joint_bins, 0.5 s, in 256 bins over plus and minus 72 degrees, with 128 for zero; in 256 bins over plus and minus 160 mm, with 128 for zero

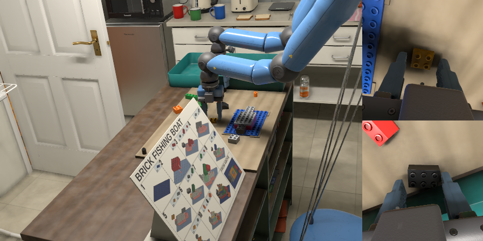R joints 12 21 77 0 -97 -81, 554 -315 912, 0 0 -100, 93 -36 0, 54. L joints -28 28 63 0 -91 119, 540 -28 898, 0 0 -100, 100 2 0, 46. Torso joints 793. Base. Camera 228 1400 1657, 26 -85 -46, -96 -24 -11

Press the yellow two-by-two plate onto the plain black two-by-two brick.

128 129 127 128 129 147 168 128 128 124 128 132 128 17 128 128 128 128
